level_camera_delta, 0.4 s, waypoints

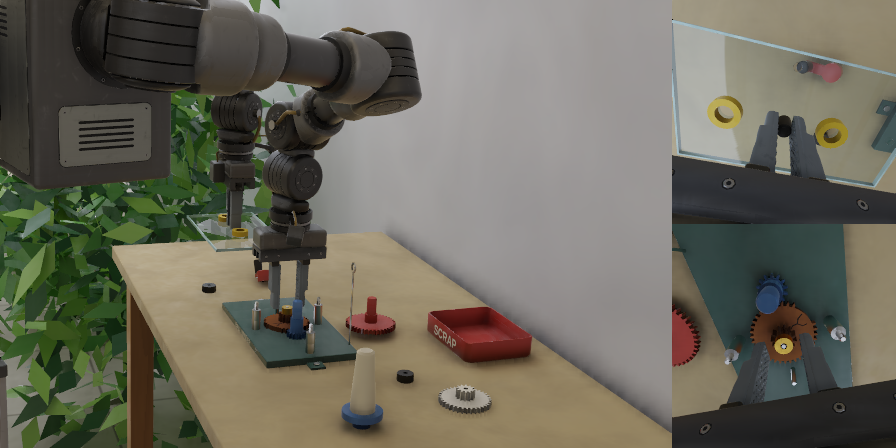R -51 569 1615, 0 100 0, -94 0 -35, 32. L -166 518 1899, 0 100 0, 34 0 -94, 13. Base. Camera 627, 1 26 97, 100 -5 0

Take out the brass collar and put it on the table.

R500510500500500500468 L500500500500500500487 B500500500
